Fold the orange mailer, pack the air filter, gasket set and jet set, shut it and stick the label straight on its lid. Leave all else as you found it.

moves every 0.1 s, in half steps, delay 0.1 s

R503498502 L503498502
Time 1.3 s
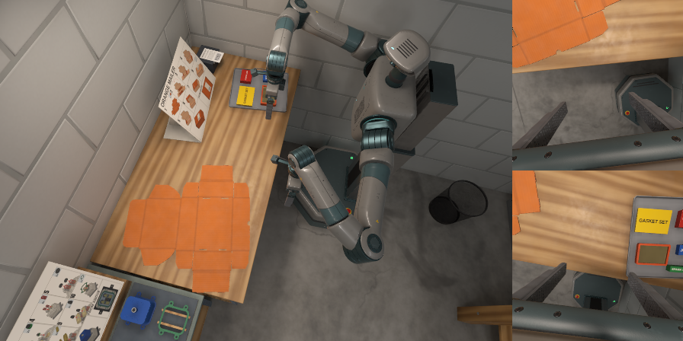C565 R532780467500600500521500598128e558722547 L549785367500600500521500598128e598738301

R503496502 L502496501
R502490501e500494497 L502490501e499490502
R502480501e500484497 L502480501e499482502
R502470501e498474496 L503468502e499470502
R503460502e498464499 L503458502e497462500
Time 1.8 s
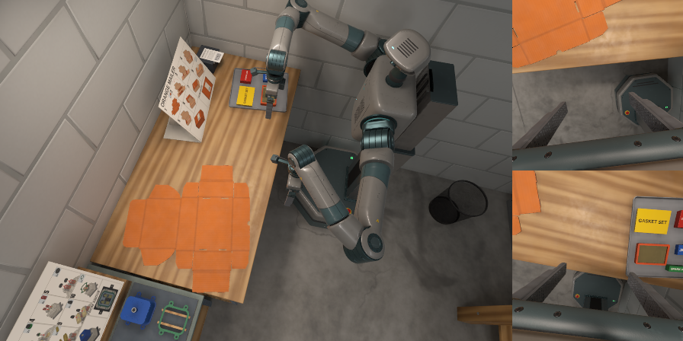C565 R532778467500600500521500598128e558721547 L549783367500600500521500598128e598737301

R503450502e498456499 L504450501e497452500
R503440502e500448497 L504440501e499444502
R504436501e500446497 L502436501e499444502
R503440500e500448497 L502440501e497446500
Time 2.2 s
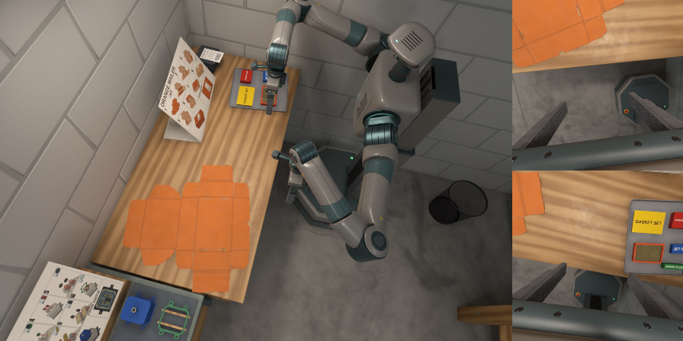C565 R532770467500600500521500598128e558714547 L549775367500600500521500598128e598730301

R503442500e498446496 L502442501e497446500
R502442501e498444496 L503440502e497442500
R503440502e498444499 L503440502e499440502
R503440502e498444499 L503440502e499440502
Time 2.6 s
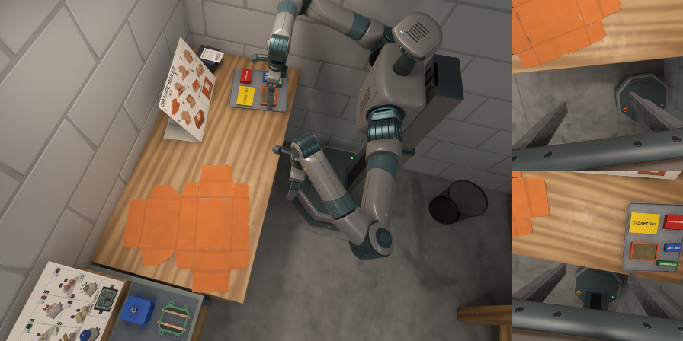C565 R532760467500600500521500598128e558705547 L549765367500600500521500598128e598721301

R503440502e498446499 L503440502e500440500
R503440502e500444497 L503440502e499442502
R502446501e500450497 L504446501e499446502
R503448502e500452497 L503448500e499450502
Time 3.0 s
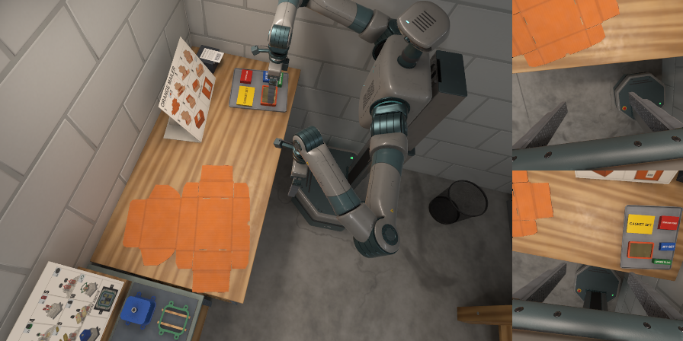C565 R532751467500600500521500598128e558695547 L549756367500600500521500598128e598711301

R503454502e497456498 L502452501e499452502
R503448502e497452498 L503448502e497448500
R503444502e497448498 L503444502e497444500
R502438501e498444496 L503438502e499440502
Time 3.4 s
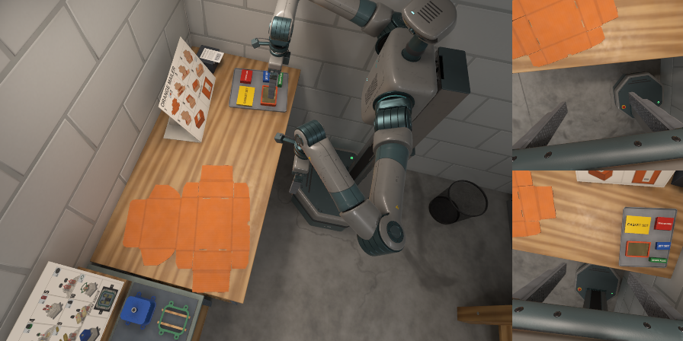C565 R532743467500600500521500598128e558687547 L549748367500600500521500598128e598703301

R504442501e498446496 L503440502e499442502
R504444501e498448496 L503444502e499444502
R504444501e500448497 L503444502e499446502
R502450501e500452497 L502448501e499450502
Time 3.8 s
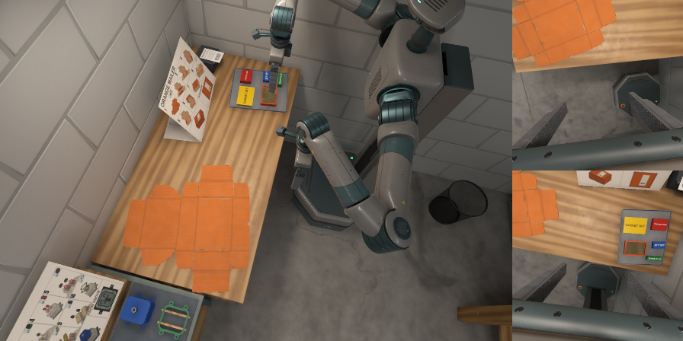C565 R532733467500600500521500598128e558678547 L549739367500600500521500598128e598694301

R502454501e497458498 L502452501e499454502
R503454502e497456498 L504452501e497452500
R503446502e497450498 L504446501e498446499
R503438502e500442497 L503438502e499440502
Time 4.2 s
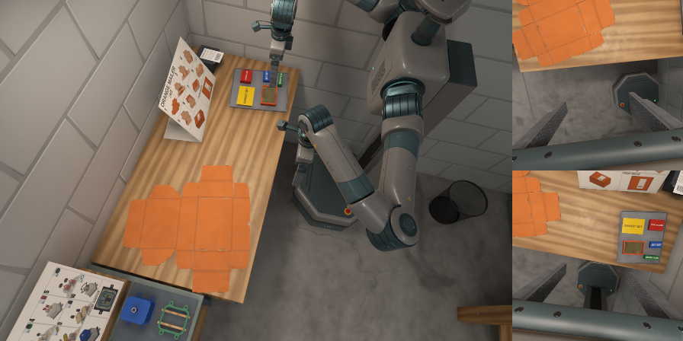C565 R532726467500600500521500598128e558670547 L549731367500600500521500598128e598686301

R503442502e500448497 L503444502e499444502
R503448502e500452497 L503448502e497448500
R503450502e497454498 L503448502e497450500
R503446502e497450498 L503444502e497446500
